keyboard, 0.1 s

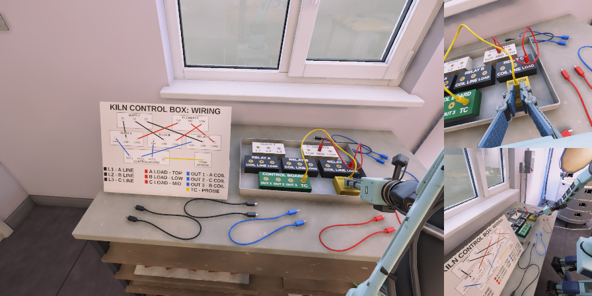R 419 525 470, 5 65 76, 100 0 -7, 11. Base. Camera 589, 0 63 78, 100 0 0

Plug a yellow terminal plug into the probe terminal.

> s1 i1 x11
